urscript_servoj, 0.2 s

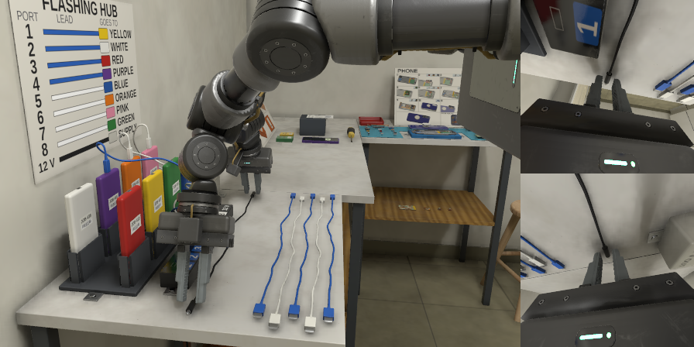R joints 94 19 -133 78 -73 1 -118, 568 -360 24, -3 -43 -90, 100 -6 0, 19. L joints 92 -7 -135 61 -74 13 -115, 592 170 25, 2 42 -91, -100 5 0, 19. Torso joints 692. Base. Camera 416 777 394, 11 -95 -28, -99 -11 0
servoj([1.6452, 0.3364, -2.3212, 1.3574, -1.2661, 0.0113, -2.0603]) # right
rq_move(210) # right
servoj([1.6068, -0.1233, -2.3624, 1.0665, -1.2849, 0.2304, -1.9991]) # left
rq_move(211) # left
set_torso([0.692])
set_base([0.000, 0.000, 0.0000])

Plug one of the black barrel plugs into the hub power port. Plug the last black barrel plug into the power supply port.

servoj([1.6297, 0.3365, -2.3237, 1.3553, -1.2520, -0.0066, -2.0582]) # right
servoj([1.5890, -0.1284, -2.3714, 1.0478, -1.2741, 0.2254, -2.0036]) # left
set_base([0.000, 0.000, 0.0001])
